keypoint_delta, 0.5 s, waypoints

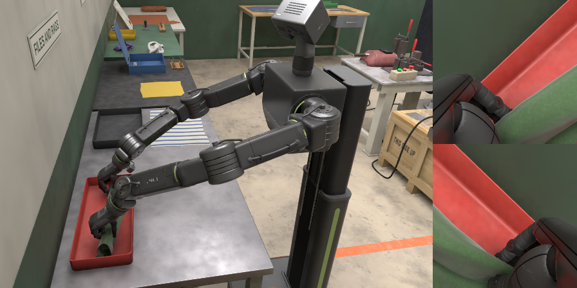R -366 802 1059, 1 100 0, -98 1 -19, 2, tips 12 28 106, 21 41 105, 7 44 106, -9 36 47, -18 35 42. L -321 789 822, 1 100 0, 98 -1 19, 20, tips 13 -10 106, 22 -42 106, 7 -42 107, -8 -35 51, -18 -34 46. Base. Camera 822, 1 49 87, 100 -3 0

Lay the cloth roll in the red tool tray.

R497501501494500499503500500t502524491i495490495m497490495r500500500l500500500 L498501500483499498512499503t500479497i496508497m498508496r500500500l500500500 B500500500
